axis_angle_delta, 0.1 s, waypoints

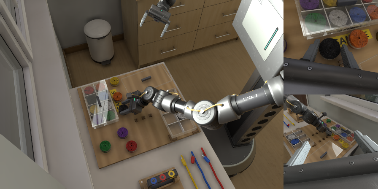R 468 -330 1012, 54 79 -27, 83 -47 30, 110. L 670 -30 767, 70 -19 -69, -27 -96 -1, 53. Base. Camera 676 609 1852, -9 -54 -83, -99 16 0

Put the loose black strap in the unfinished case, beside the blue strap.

right position: 0.0 0.1 0.0
left position: -0.1 0.0 1.0; rotation: -0.67 0.73 -0.10 0.5; gripper: 4.3
base: 0.0 0.0 0.0
